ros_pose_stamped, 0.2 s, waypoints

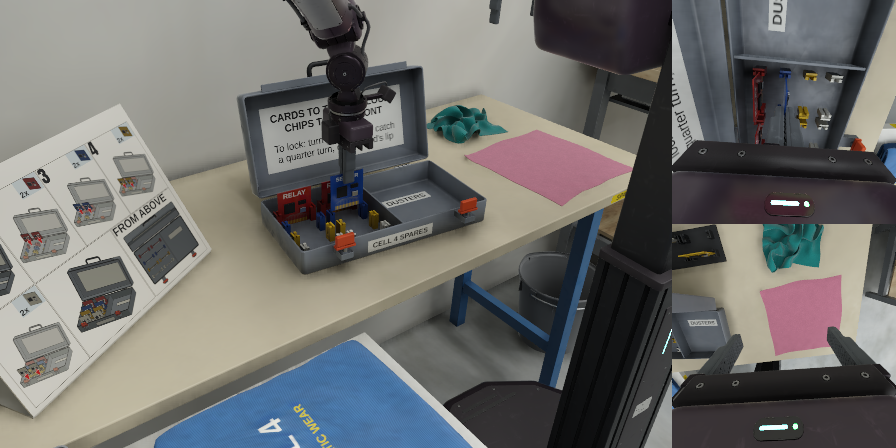R 417 -153 329, 0 0 -100, 0 -100 0, 110. L 331 326 107, 0 0 -100, -100 7 0, 1. Base. Camera -532 871 638, 73 -44 -53, -52 -86 0
right_pose: {position: {x: 0.4170, y: -0.1526, z: 0.3286}, orientation: {x: 1.000, y: 0.000, z: -0.001, w: 0.001}}
right_gripper: {position: 0.1100}
left_pose: {position: {x: 0.3311, y: 0.3256, z: 0.1072}, orientation: {x: 0.682, y: -0.731, z: 0.000, w: 0.002}}
left_gripper: {position: 0.0009}
base: {forward: 0.0000, left: 0.0000, turn_left: 0.000}

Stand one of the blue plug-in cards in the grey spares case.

right_pose: {position: {x: 0.4165, y: -0.1526, z: 0.3285}, orientation: {x: 1.000, y: 0.000, z: -0.001, w: 0.000}}
left_pose: {position: {x: 0.3309, y: 0.3254, z: 0.0978}, orientation: {x: 0.682, y: -0.731, z: 0.001, w: 0.001}}
left_gripper: {position: 0.0005}
base: {forward: -0.0003, left: 0.0000, turn_left: 0.000}
